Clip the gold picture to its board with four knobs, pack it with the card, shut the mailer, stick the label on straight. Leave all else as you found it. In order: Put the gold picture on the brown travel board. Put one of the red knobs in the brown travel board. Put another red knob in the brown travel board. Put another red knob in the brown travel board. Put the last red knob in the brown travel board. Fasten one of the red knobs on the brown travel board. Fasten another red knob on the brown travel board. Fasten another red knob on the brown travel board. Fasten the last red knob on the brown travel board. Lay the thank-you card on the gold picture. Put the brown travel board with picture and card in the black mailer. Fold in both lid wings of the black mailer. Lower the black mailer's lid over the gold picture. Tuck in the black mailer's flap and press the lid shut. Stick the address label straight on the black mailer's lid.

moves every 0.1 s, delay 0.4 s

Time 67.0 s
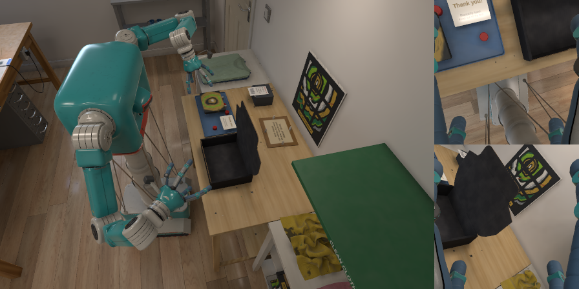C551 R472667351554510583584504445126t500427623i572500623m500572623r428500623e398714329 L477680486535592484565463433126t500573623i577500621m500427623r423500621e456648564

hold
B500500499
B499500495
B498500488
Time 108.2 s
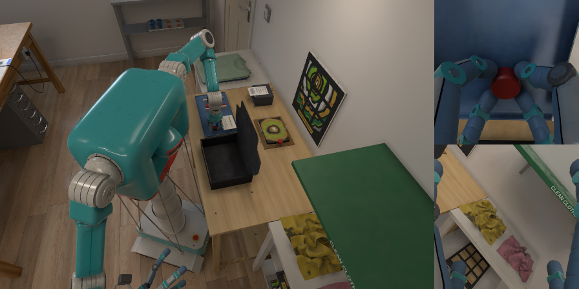C551 R473667280579510561561504421126t500427623i572500623m500572623r428500623e396715284 L492761489500600500552500586024t500518624i520500623m500480623r480500623e477662543

hold
hold
hold
L500498501
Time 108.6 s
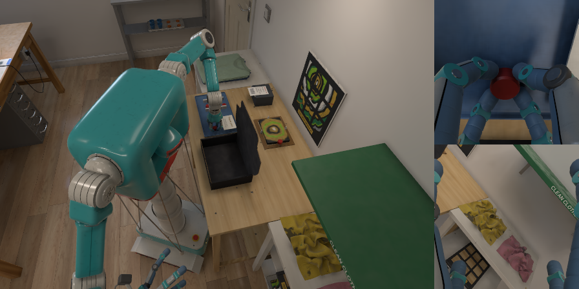C551 R473667280579510561561504421126t500427623i572500623m500572623r428500623e396715284 L492760489500600500552500586022t500517624i519500623m500481623r483500624e477662543

L500490501
L502481501
L513478507502502496500
L526479514504504492500
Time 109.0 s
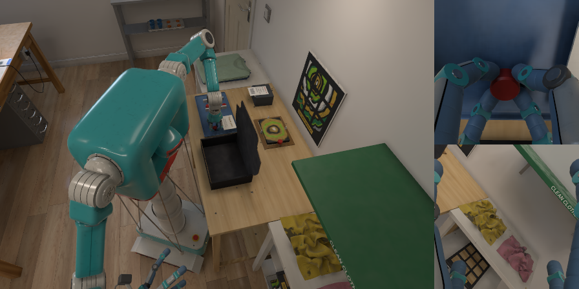C551 R473667280579510561561504421126t500427623i572500623m500572623r428500623e396715284 L492760489500600500552500586021t500516624i518500623m500482623r484500623e477662543

L535482516504505491500
L541486515504506492500
L544489513504506493500
L546491511504506493500
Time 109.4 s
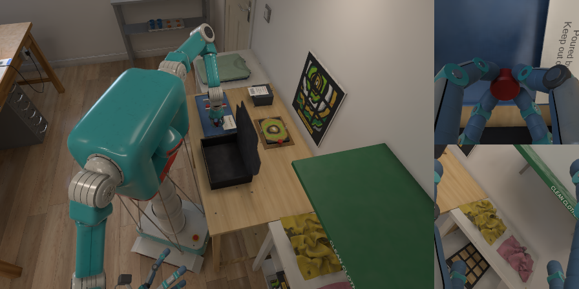C551 R473667280579510561561504421126t500427623i572500623m500572623r428500623e396715284 L496753491504600502554496584021t500516624i518500623m500482623r484500623e477655543

L547494508503506494500
L548495506503506496500
L548497504502507498500
L548498502502507498500e516516493
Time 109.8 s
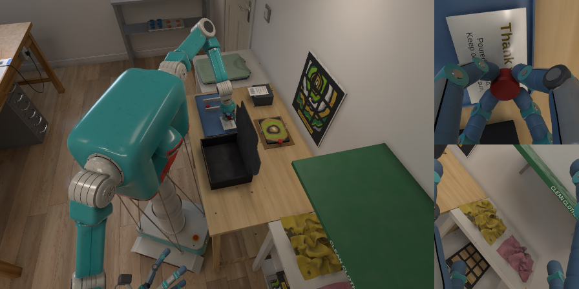C551 R473667280579510561561504421126t500427623i572500623m500572623r428500623e396715284 L515747498516598507560484579021t500516624i518500623m500482623r484500623e478649542

L548498499501507499500e519519490
L547499497501507500500e523521486
L547500495501507502500
L548500494501507503500
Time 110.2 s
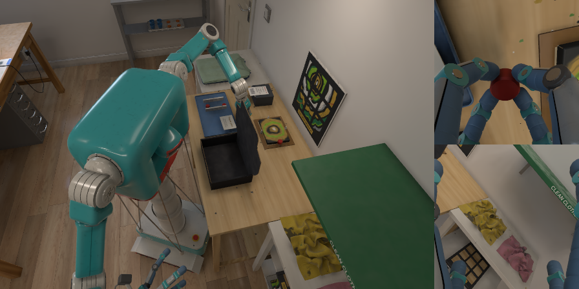C551 R473667280579510561561504421126t500427623i572500623m500572623r428500623e396715284 L536746500522597509566479572021t500516624i518500623m500482623r484500623e482654540

L547500491500508504500
L547500489499509505500i491500497m501509497
L547500487499509506500
L545499485499509508500
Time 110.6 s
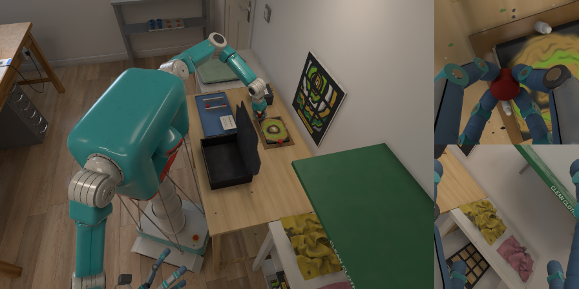C551 R473667280579510561561504421126t500427623i572500623m500572623r428500623e396714284 L558746499521598508574479564021t500516624i518500623m500482623r484500623e492663535

L536498485499508508500m501509496
L527497487499507507500m501509496
L523497489499506506500m501509496
L516498491499504505500m501509497
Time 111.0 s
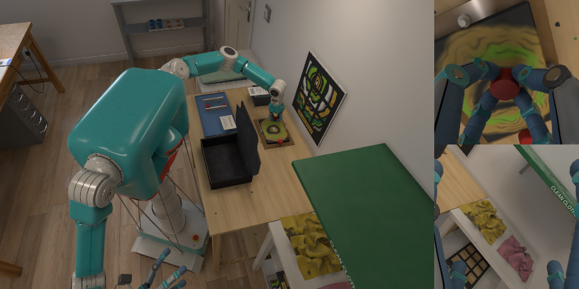C551 R473667280579510561561504421126t500427623i572500623m500572623r428500623e396714284 L578747493512599503583488554021t500516624i518500623m500481623r484500623e506672521

L507499496500502502500m501509497
Lm501509497
Li491499496m502510496
Lm502510496
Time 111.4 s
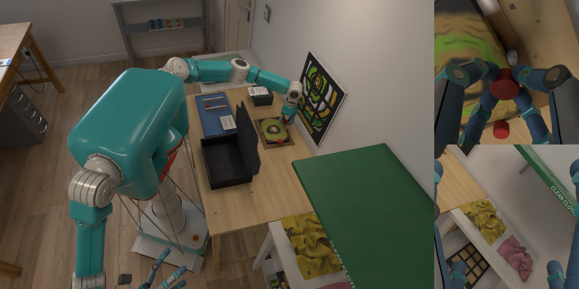C551 R473667280579510561561504421126t500427623i572500623m500572623r428500623e396714284 L590746487501600500589499545021t500516624i518500623m500482623r484500623e519675500

Lm502509496
L500500501m502509496
L500507502m502509496r507499497
L501513501m502509496
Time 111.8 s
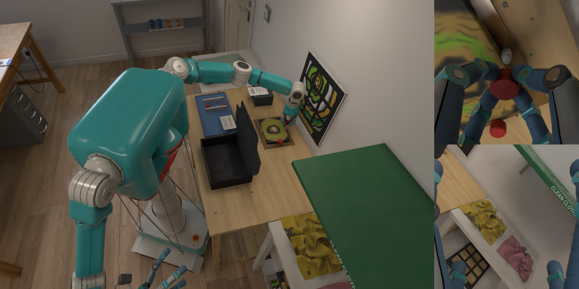C551 R473667280579510561561504421126t500427623i572500623m500572623r428500623e396714284 L591746487500600500590500544021t500516624i518500623m500482624r484500623e522675495

L501514501m502509496r507499497
L500511500m502509496
L500508500m502509496r507499497
L499506500m502509496r507499497
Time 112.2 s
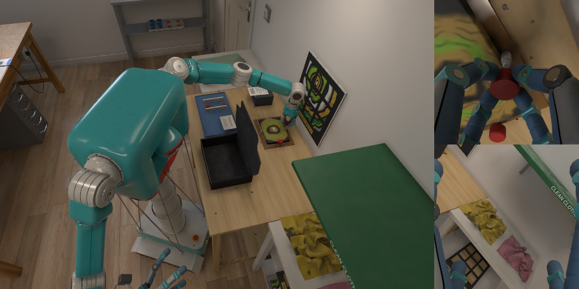C551 R473667280579510561561504421126t500427623i572500623m500572623r428500623e396714284 L591749487500600500590500544021t500516624i518500623m500482623r483500623e522676494

L499505500i491499496m502509496r507499497
L499506500i491499496m502509496r507499497
L500503500i491499496m502509496r507499497
Li491499496m502509496r507499497
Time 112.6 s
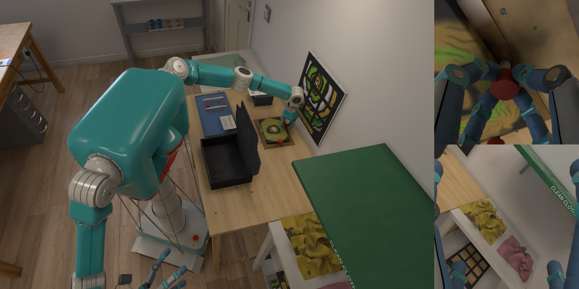C551 R473667280579510561561504421126t500427623i572500623m500572623r428500623e396714284 L592754487500600500590500545020t500516624i518500623m500482623r483500623e522679489

Li491499496m502509496r507499497
Li491499496m502509496r507499497
Lt500495498i494500498m501507498r505500498
Lt500499499i498500499m500502499r502500499
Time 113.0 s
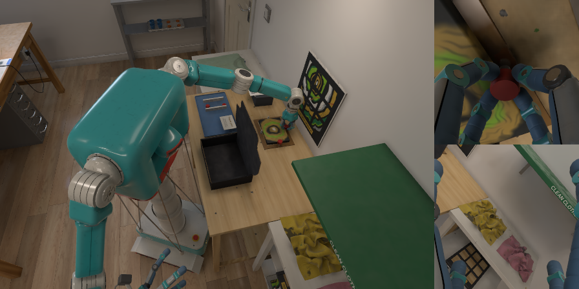C551 R473667280579510561561504421126t500427623i572500623m500572623r428500623e396714284 L592756487500600500590500545020t500516624i518500623m500482623r483500623e523680487

Lt500501500i501500500m500499500r499500500
Lt500502500i502500500m500498500r498500500
Lt500503500i503500500m500497500r496500500
Lt500505500i504500500m500496500r495500500
Lt500507500i506500500m500494500r494500500
Li507500500
Lt500503499i504500500
hold
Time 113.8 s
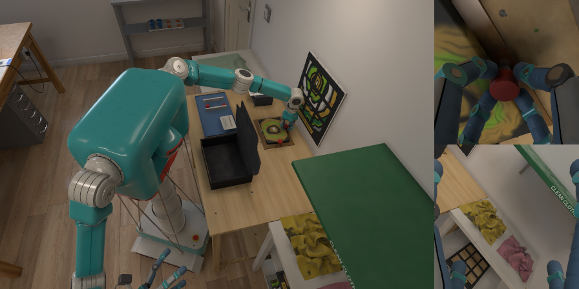C551 R473667280579510561561504421126t500427623i572500623m500572623r428500623e396714284 L592756487500600500590500544025t500518624i520500623m500479623r481500623e523680487

L499496500
L500488500
L498482502i499500500m500501500
L492482506501499498500
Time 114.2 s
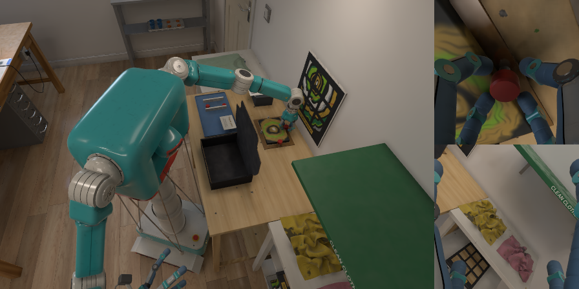C551 R473667280579510561561504421126t500427623i572500623m500572623r428500623e396714284 L592756487500600500590500544037t500525623i526500623m500474623r476500623e523680487

L484486509501498495500
L481488510501497494500m500501500
L475490512502496493500
L468493514502495491500
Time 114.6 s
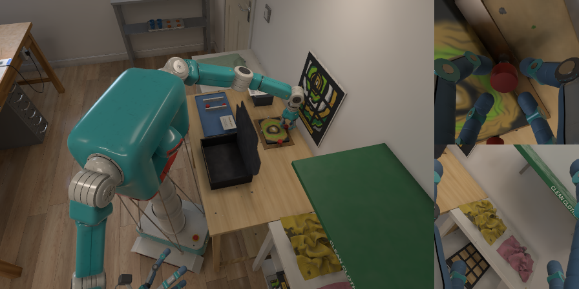C551 R473667280579510561561504421126t500427623i572500623m500572623r428500623e396714284 L592752487500600500590500544037t500525623i526500623m500474623r475500623e522678491

L462494517502494490500
L458495520502493490500
L455496521501492490500
L454498521500491492500
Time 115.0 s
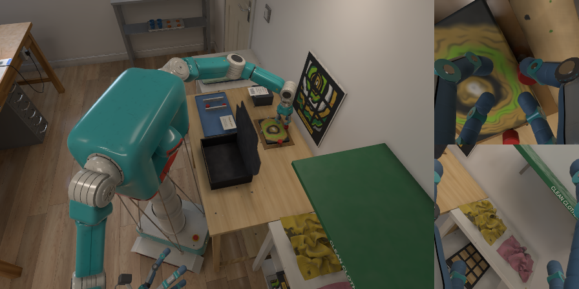C551 R473667280579510561561504421126t500427623i572500623m500572623r428500623e396714284 L584747492509600504587490548036t500525623i525500623m500475623r475500623e513674512

L454499521500491494500
L455500522499491496500
L456501522498490498500
L456501522498490501500
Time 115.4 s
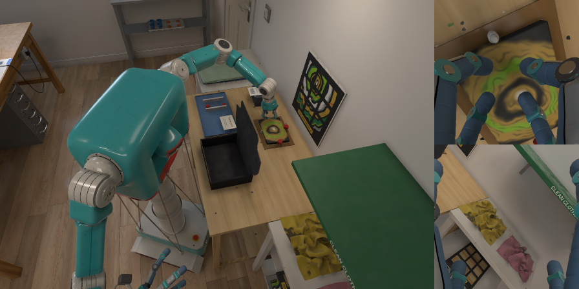C551 R473667280579510561561504421126t500427623i572500623m500572623r428500623e396714284 L566745501524597510579475557036t500525623i525500623m500475623r475500623e497666531

L456501523497491504500
L456500523497491505500
L456499523497491506500
L456498523497491507500
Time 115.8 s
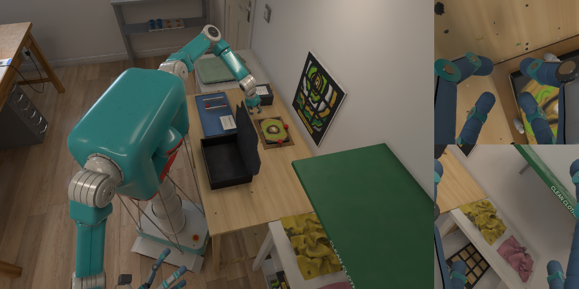C551 R473667280579510561561504421126t500427623i572500623m500572623r428500623e396714284 L546746511530595513568470567036t500525623i525500623m500475623r475500623e484654540

L457498524497492508500
L457497524497493509500
L464496520498494508500
L481497510
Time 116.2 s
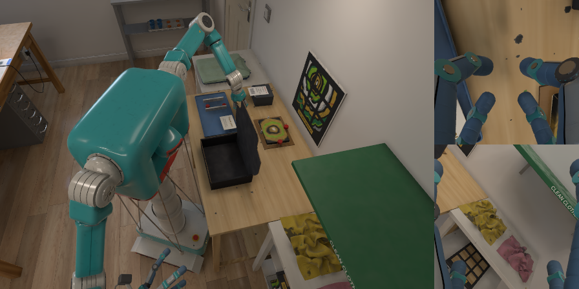C551 R473667280579510561561504421126t500427623i572500623m500572623r428500623e396714284 L527746521522597512559477577036t500525623i525500623m500475623r475500623e476640542

hold
hold
L500499500
L499503505498501501500t500506500i505500500m500495500r494500500
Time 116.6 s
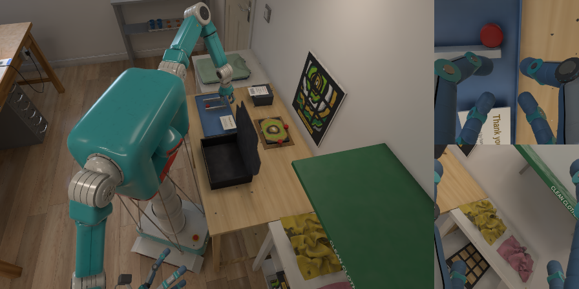C551 R473667280579510561561504421126t500427623i572500623m500572623r428500623e396714284 L508745530509599510552487584036t500525623i525500623m500475623r475500623e472628539

L497514516495504504500
L496521524494506506500t500504500
L498521522494505505500r498500500
L498517515496504503500
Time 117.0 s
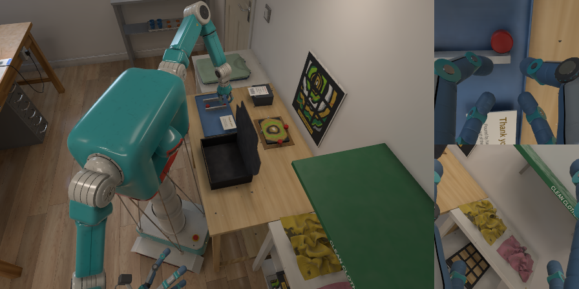C551 R473667280579510561561504421126t500427623i572500623m500572623r428500623e396714284 L507745531508599510552487584036t500525623i525500623m500475623r475500623e472628539

L499513507
L499511502500501501500
L500511500
L500509500
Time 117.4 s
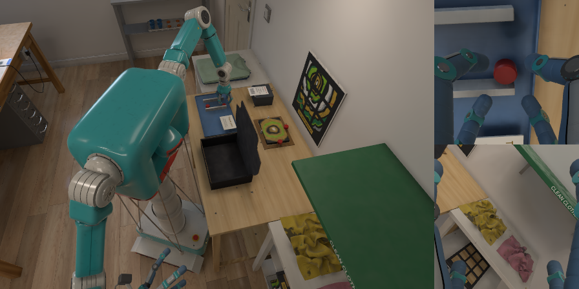C551 R473667280579510561561504421126t500427623i572500623m500572623r428500623e396714284 L506753539502600501558498582046t500530623i530500623m500471623r470500623e473635541

L500505499
Lm500497501
Li503500501m500495501
Li505500501m500494501
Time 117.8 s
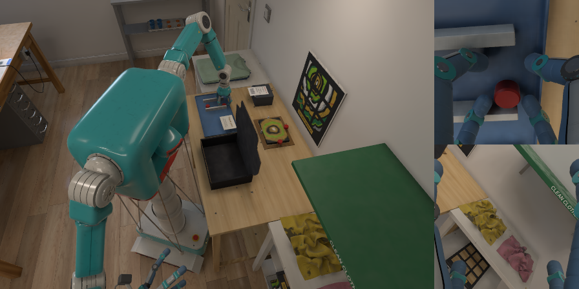C551 R473667280579510561561504421126t500427623i572500623m500572623r428500623e396714284 L505758541500600500560500580046t500530623i529500623m500471623r470500623e473641543

Lt500496500i498500501m500501501r505500500
L501500499t500489500i497500501m500502501r511500500
L501499499i497500501m500502501r511500500
Lt500495500i495500500m500498500r499500499
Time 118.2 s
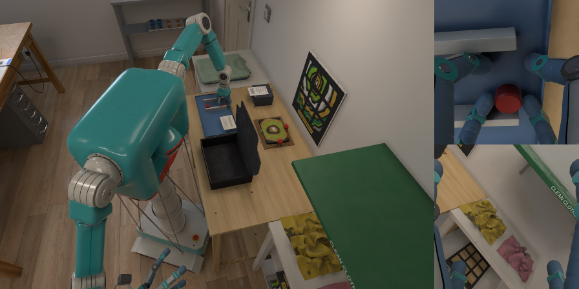C551 R473667280579510561561504421126t500427623i572500623m500572623r428500623e396714284 L505759541499600500560501580042t500530623i527500622m500474622r470500623e473642543

Lt500497500i494500500r497500499
L500499500t500498499i495500498m500506498r508500497
L500497500t500495498i493500497m500510497r514500496
L500489500i495500497m500510497
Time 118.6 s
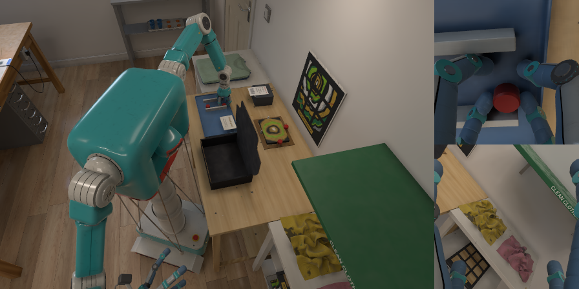C551 R473667280579510561561504421126t500427623i572500623m500572623r428500623e396714284 L505759541500600500560500580032t500520623i524500623m500474623r475500624e473642543

L504481498500501499500
L515480490502502495500
L526483482504504492500
L534487477506506490500
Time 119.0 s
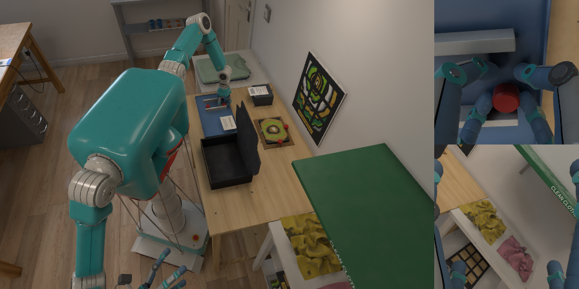C551 R473667280579510561561504421126t500427623i572500623m500572623r428500623e396714284 L505759541500600500560500580029t500517622i517500621m500475623r477500623e473641543

L538490475507507489500
L540492474507509489500
L540493475507510490500
L541495476507511493500
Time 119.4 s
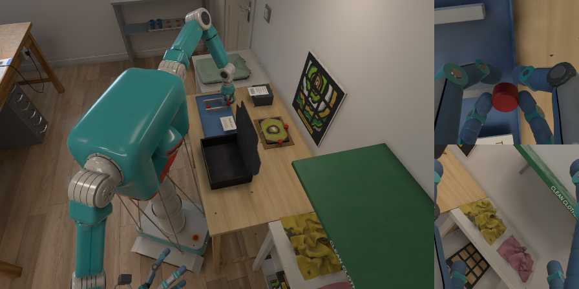C551 R473667280579510561561504421126t500427623i572500623m500572623r428500623e396714284 L514751535508600504563491577028t500515621i515500620m500474623r478500623e473636541

L542497477506512497500e519529496
L543498479503512503500e524529492
L544497480500511508500e525532489
L544496481497509512500e529533484
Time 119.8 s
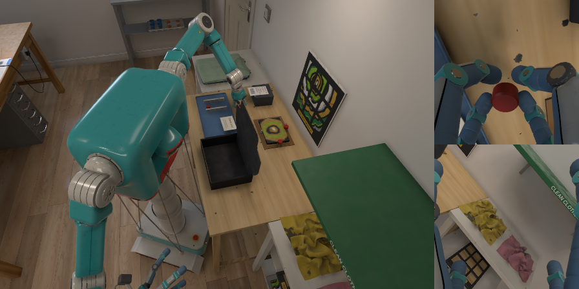C551 R473667280579510561561504421126t500427623i572500623m500572623r428500623e396714284 L532748524524596513570474566027t500515621i515500620m500474623r478500623e476642542

L543496481494508514500e535531477
L544495480493508514500
L540493482494506512500
L522495490496503507500
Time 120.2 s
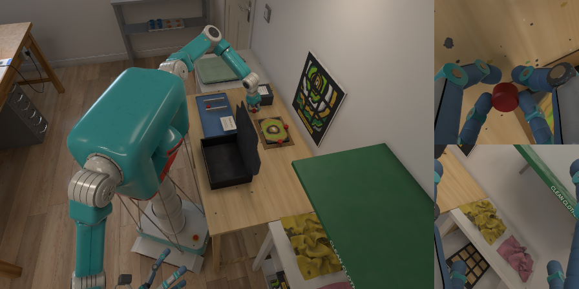C551 R473667280579510561561504421126t500427623i572500623m500572623r428500623e395714284 L551747515519598511582478552027t500515621i515500620m500474623r478500623e485656539

L505498498
hold
L499499501
hold
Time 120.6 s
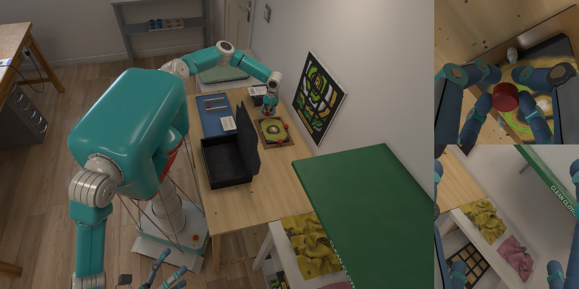C551 R473667280579510561561505421126t500427623i572500623m500572623r428500623e396714284 L569746506500600500589500545027t500515621i515500620m500474623r478500623e502668527

hold
hold
L500500502
L503505509
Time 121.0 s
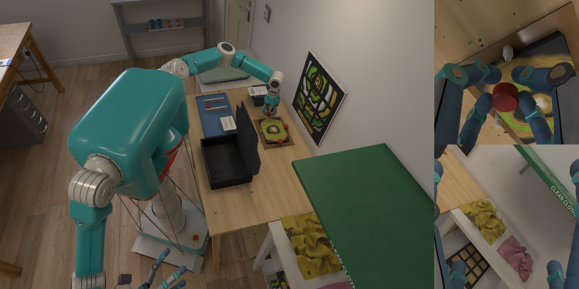C551 R473667280579510561561504421126t500427623i572500623m500572623r428500623e396714284 L569746506499600500589501545027t500515621i515500620m500474623r478500623e503669525

L506511515
L505512512
L502510504
L500508501
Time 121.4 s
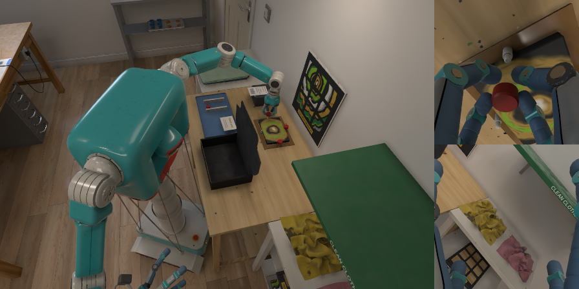C551 R473667280579510561561504421126t500427623i572500623m500572623r428500623e396714284 L569746507500600500589500545027t500515621i515500620m500474623r478500623e503669525

L499507500
L499506500
L500505500
L500505500
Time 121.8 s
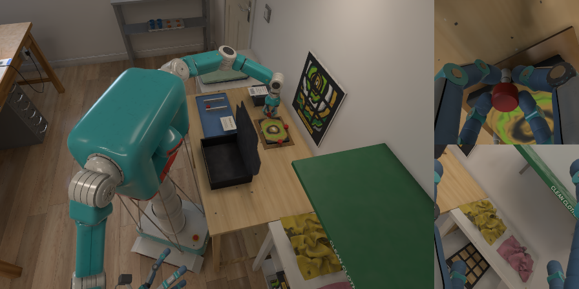C551 R473667280579510561561504421126t500427623i572500623m500572623r428500623e396714284 L571752511500600500589501545027t500515621i515500620m500474623r478500623e504673523

L499505500
L499503500
hold
hold
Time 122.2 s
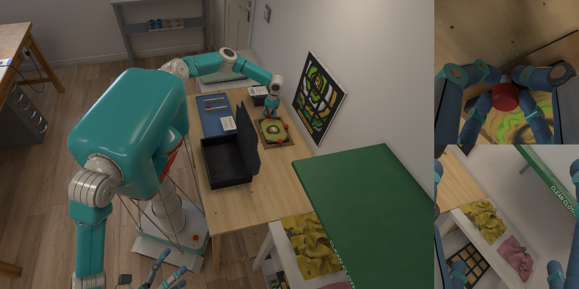C551 R473667280579510561561504421126t500427623i572500623m500572623r428500623e396714284 L571755511500600500589500545027t500515621i515500620m500474623r478500623e505674522

hold
Lt500504501i504500501m500506498r504500498
Lt500512502i512500502m500498500r496500500
Lt500516502i516500503m500494501r490500501
Lt500513501i514500502m500493501r490500501
Lm500494500r491500500
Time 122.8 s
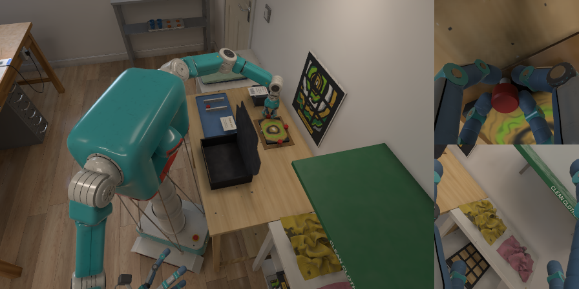C551 R473667280579510561561504421126t500427623i572500623m500572623r428500623e396714284 L571756511500600500589500545027t500515621i515500620m500474623r478500623e505675521

Lm500497500
Lr495500500
Lr499500500
Lr501500500
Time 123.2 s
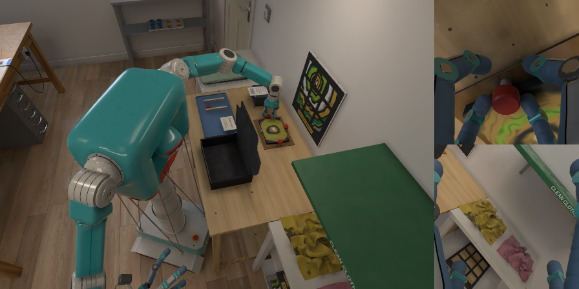C551 R473667280579510561561504421126t500427623i572500623m500572623r428500623e396714284 L571756511500600500589501545046t500530623i529500623m500470623r472500623e505675521

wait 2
L500497500
L499489500
L497481501501500499500
L487477504502498496500
L475477508503495494500
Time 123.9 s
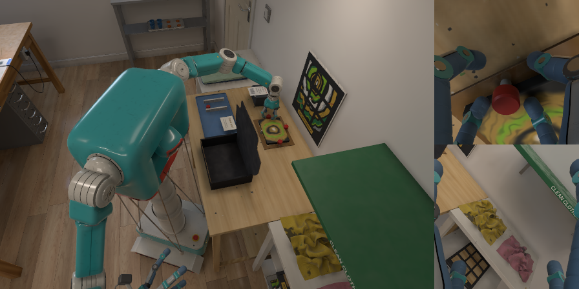C551 R473667280579510561561504421126t500427623i572500623m500572623r428500623e396714284 L571756511500600500589500545052t500533623i533500623m500467623r467500623e505675521

L463479513504492492500
L455483515505491491500
L452485515505491492500
L452486514504491493500
